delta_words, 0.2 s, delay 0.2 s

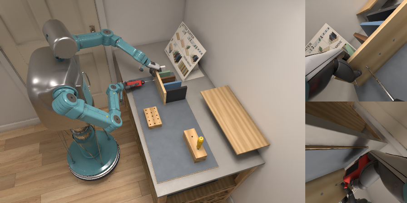R -119 1149 1104, 95 7 30, -30 50 81, 35, tips 7 20 123, 23 68 125, 4 73 126. L 23 1129 1173, 5 100 1, -98 5 -17, 8, tips 17 -41 121, 21 -65 127, 6 -64 126. Base. Camera 1219, 0 78 63, 100 0 0

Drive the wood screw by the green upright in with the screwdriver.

R right 16 up 1 away 1 cw 1 close 15t511535489i498479493m500485495 L left 10 down 21 near 5 tipleft 3 close 8t505465479i498538481m499521491 B500500500
